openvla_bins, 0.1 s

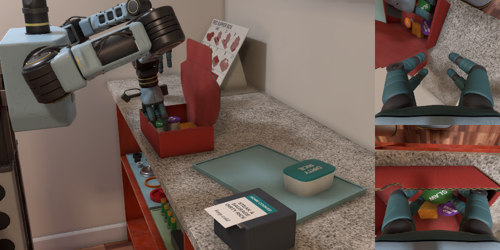R -96 2 1434, 15 92 36, -32 -30 90, 35, tips 19 -25 131, 19 26 131, -19 29 131, -19 -29 131. L -92 -196 1554, 33 94 -5, -56 24 80, 40, tips 19 28 131, 19 -28 131, -19 -28 131, -19 28 131. Base. Camera 1389, -3 -94 -33

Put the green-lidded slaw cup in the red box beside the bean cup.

128 128 128 128 128 128 79 129 120 130 128 141 131 128 142 131 128 114 131 128 128 128 128 128 128 92 128 128 128 128 128 128 128 128 128 128 128 128 128 128 128
